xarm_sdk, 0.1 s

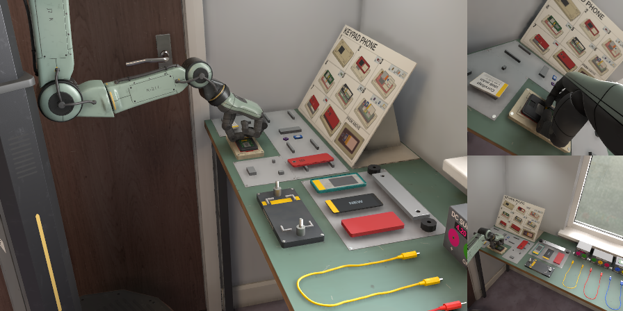R 484 -128 10, 4 0 -100, 89 -45 3, 0, tips 23 43 121, 25 71 123, 8 52 79, -13 50 70. Camera -404 -1189 667, 55 70 -45, 77 -64 -4
arm.set_servo_cartesian([483.6, -127.8, 10.4, 178.1, -0.9, 63.5])
arm.set_gripper_position(0)
arm.move_thumb(22.6, 42.6, 121.3)
arm.move_index(25.3, 70.7, 123.2)
arm.move_middle(8.4, 52.2, 78.6)
arm.move_ring(-13.3, 49.9, 69.7)

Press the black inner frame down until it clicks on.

arm.set_servo_cartesian([477.3, -124.6, -17.1, 179.9, 0.0, 63.7])
arm.set_gripper_position(82)
arm.move_thumb(22.6, 34.6, 128.3)
arm.move_index(23.3, 76.5, 130.1)
arm.move_middle(8.4, 53.2, 81.6)
arm.move_ring(-13.3, 49.9, 72.7)
